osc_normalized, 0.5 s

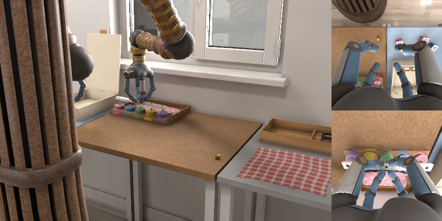R 648 96 100, 0 0 -100, 70 71 0, 25, tips 0 -23 176, 23 -3 176, -3 21 175, -21 3 176. L 359 287 149, 0 0 -100, -71 70 0, 70, tips 0 45 179, 45 0 178, 0 -45 179, -45 0 179. Base. Camera -700 -824 560, 82 48 -30, 50 -87 0

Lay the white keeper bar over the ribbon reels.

[0.010, 0.000, -0.048, -0.019, -0.002, 0.028, 0.90, 0.000, 0.000, 0.000, 0.000, 0.000, 0.000, 0.000, 0.000, 0.000, 0.000, 0.000, 0.000, 0.000, 0.000, 0.000, 0.000, 0.000, 0.000, 0.28, 0.000, 0.000, 0.000, 0.000, 0.000, 0.000, 0.000, 0.000, 0.000, 0.000, 0.000, 0.000, 0.000, 0.000, 0.000]
